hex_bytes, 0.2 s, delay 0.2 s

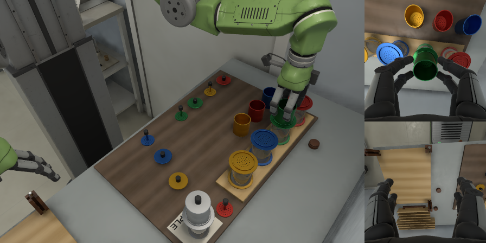R -348 487 277, 0 100 0, 70 0 72, 126, tips 18 -74 147, 18 74 147, -18 74 147, -18 -74 147. L 252 555 558, 0 100 0, 61 0 79, 48, tips 19 32 146, 18 -32 147, -18 -32 146, -18 32 147. Base. Camera 702, -4 73 68, 100 5 0

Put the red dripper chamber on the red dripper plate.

80080080080080080000080080080080080080080080080080080080080F80574C80280380E9D3800800800800800800800800800800800800800800800
